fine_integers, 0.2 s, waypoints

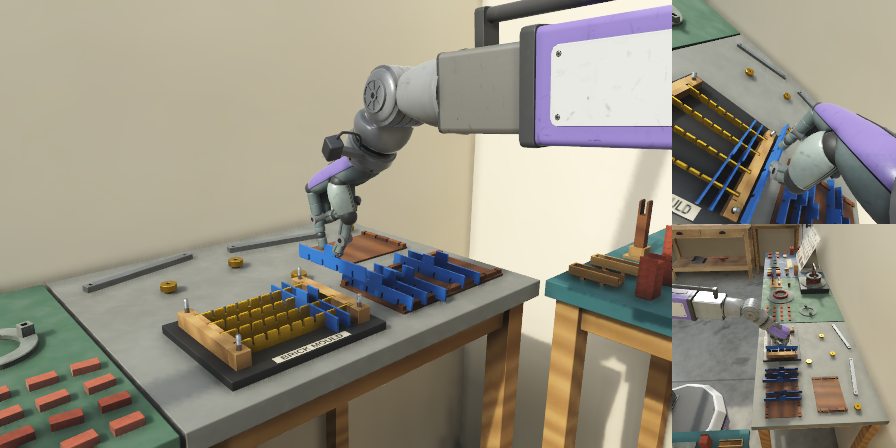R 722 65 97, 0 1 -100, 99 14 1, 3, tips 16 30 121, 16 64 123, 7 33 71, -8 29 65, -17 31 57. Base. Camera 70 438 337, 83 -49 -27, -51 -86 -1
72187,6510,9715,-20627,-23674,-130,309,1565,3037,12148,1550,6430,12252,705,3263,7116,-808,2922,6503,-1709,3054,5745,0,0,0

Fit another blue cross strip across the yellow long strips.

71522,11357,9120,-20579,-23669,-171,0,1716,4290,11719,1747,5008,11946,681,3256,7058,-866,2933,6331,-1604,3066,5725,7,8,0
